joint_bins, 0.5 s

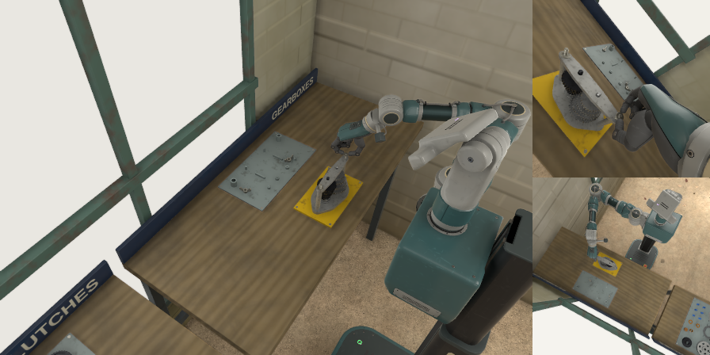R joints 81 100 -83 126 85 -51 8, 413 -337 126, 0 0 -100, 94 34 0, 6, tips 18 32 107, 19 61 108, 7 45 65, -10 42 57, -21 41 52. Torso joints 648. Base. Camera 64 644 1091, 39 -56 -73, -82 -57 0

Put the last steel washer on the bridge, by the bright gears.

124 127 124 127 123 135 129 0 128 128 128 128 128 128 128 128 128 128 128 128 128 128 128 128 128 128 128
